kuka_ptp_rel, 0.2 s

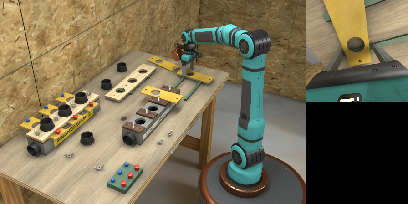R joints 38 3 110 1 68 -30, 535 -363 36, 0 1 -100, 14 99 1, 94. Base. Camera -120 1549 1157, 35 -75 -56, -91 -42 -1

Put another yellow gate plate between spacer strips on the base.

PTP_REL {A1 -0.05, A2 0.03, A3 0.46, A4 -0.10, A5 -0.79, A6 0.08}
